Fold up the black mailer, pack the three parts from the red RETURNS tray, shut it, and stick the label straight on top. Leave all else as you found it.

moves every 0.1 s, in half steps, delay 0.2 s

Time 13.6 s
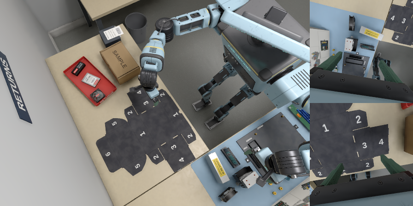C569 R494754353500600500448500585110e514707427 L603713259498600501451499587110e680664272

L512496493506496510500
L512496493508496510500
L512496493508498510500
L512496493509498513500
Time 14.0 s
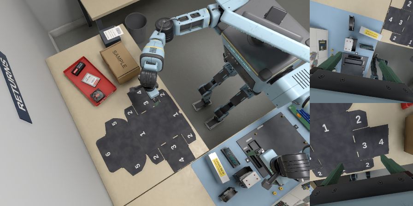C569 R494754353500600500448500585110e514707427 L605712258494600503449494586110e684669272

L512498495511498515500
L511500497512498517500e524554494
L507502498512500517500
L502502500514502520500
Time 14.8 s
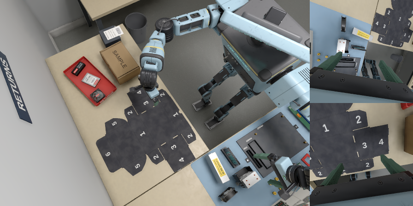C569 R494753352500600500448500585110e513707427 L609712257469593520454467582110e692693268

L468496521515514522500e461578484
L459494525513518522500e448576485
L453494530513520522500e437568487
R500496500 L446488534512520519500e429556489
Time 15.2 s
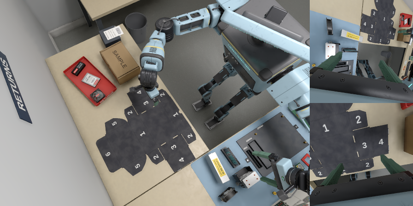C569 R494753352500600500448500585110e514706427 L604711260457584534468451581110e687709265

L437492538513522514500e414548489
L426494541512520509500e405534491
L417502543510516500500
L410510546508510492500
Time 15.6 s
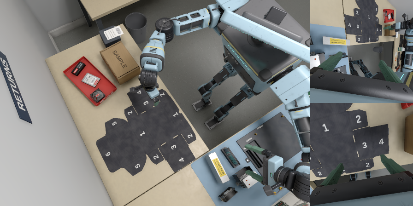C569 R495754353500600500448500585110e514707427 L592710267452573549488440579110e671721262

L408518547506506485500e405498501
L412526546503502480500e414490506
L422530542499500477500e422484507
L426530541494498476500e430478509
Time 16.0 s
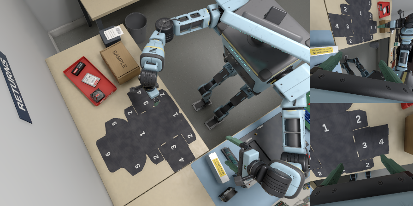C569 R494754353500600500448500585110e514707427 L573711277461572558492435576110e649724261

L430532540490496475500e431474512
L437528538487494476500e435472515
L441526537485494478500e438470518
L446522534482494481500e442466519
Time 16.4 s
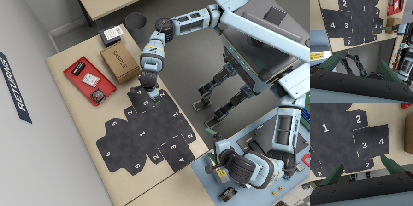C569 R494754353500600500448500585110e513707427 L556718286475580555480440578110e632719263

L453520530480492483500e448460518
L459520525477492484500e454462519
L462516519477492486500e453460521
L466512514477490486500e462462521
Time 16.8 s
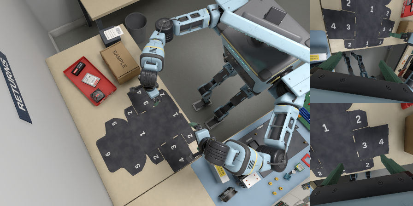C569 R494754353500600500448500585110e513707427 L544723294486589543467455583110e619712267

L470510511476490488500e464464522
L473508508478492490500e470468521
L477504502477492492500e472472522
L482502500479492495500e479470518
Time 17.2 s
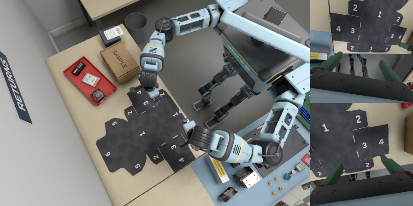C569 R494754353500600500448500585110e513707427 L537726297494596526457474587110e610703272

L484502498481492495500e486472515
L486500499484494496500e482478516
L488498497486494499500e489482512
L493498496488496499500e489484510
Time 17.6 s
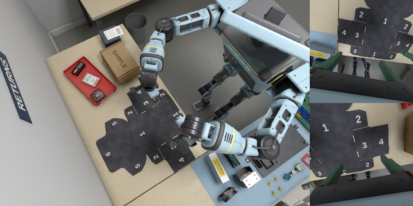C569 R494754353500600500448500585110e514707427 L533727297498599512452489587110e605697276

L495496497492496500500e497486505
L496500499496498499500
L498500500498500500500
hold
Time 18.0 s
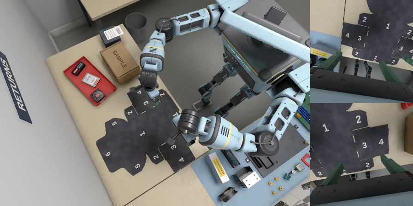C569 R494754353500600500448500585110e513707427 L530727297499600501448499585110e603693278

hold
hold
R489524495500500500460 L495548497500500500460
R480548489500500500460 L489598493500500500460
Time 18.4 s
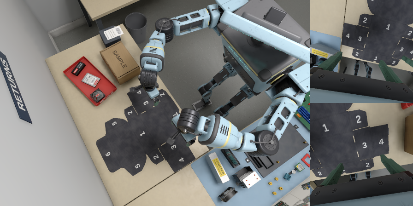C569 R494754353500600500448500585110e513707427 L530727297500600500448500585110e602693279

R479560486500500500460 L486620490500500498460
R484558490500500500460 L486614490500500500460
R491560494500500500460 L487614493500500500460e501552502
R495560497500500502460 L491614496500500500460e501546504
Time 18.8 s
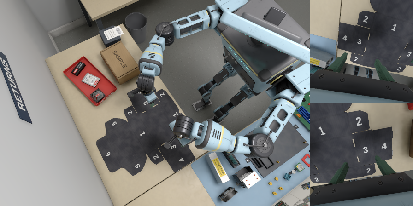C569 R491764350500600500448500585073e514711425 L528746295500600500448500585074e602702278

R498560500500500502460 L495612497500500502460
R500562500500500500463 L498610500500500502462
R498550500 L500580500
R500538500 L500548500
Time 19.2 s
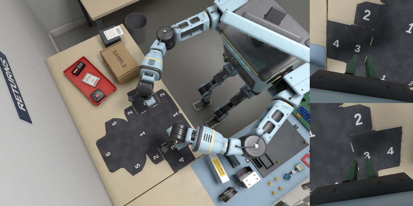C569 R490775350500600500448500585022e516717423 L526768294500600500448500585024e602713279

R500528500 L500526498
R500522500 L500520500
L500512500
R500508500
